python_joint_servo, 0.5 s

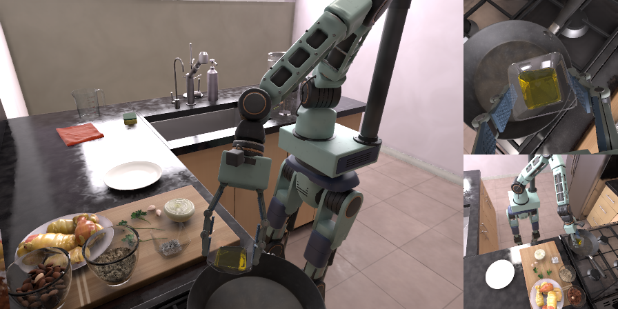R joints -66 38 -49 109 85 34 85, 557 323 144, 42 39 -82, 80 -59 12, 81. Torso joints 440. Camera 780 692 562, -46 -77 -45, -86 51 1
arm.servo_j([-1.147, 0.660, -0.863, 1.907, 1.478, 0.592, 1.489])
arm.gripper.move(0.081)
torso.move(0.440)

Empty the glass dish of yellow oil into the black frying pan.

arm.servo_j([-1.145, 0.660, -0.861, 1.908, 1.483, 0.590, 1.485])
arm.gripper.move(0.064)
